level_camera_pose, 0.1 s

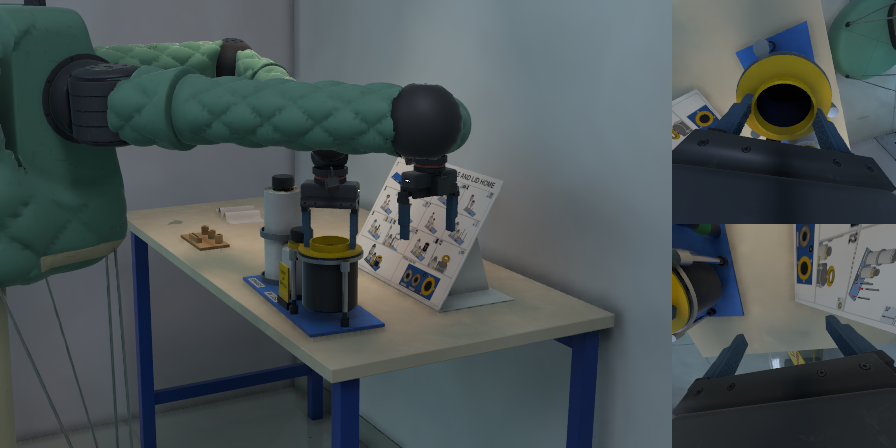R 187 516 2024, 0 100 0, 82 0 58, 110. L -11 534 1994, 0 100 0, -99 0 17, 82. Base. Camera 697, 0 24 97, 100 0 0
R547629756500600500582500558110 L497633748500600500401500517082 B500500500

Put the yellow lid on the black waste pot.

L497634748500600500401500517098
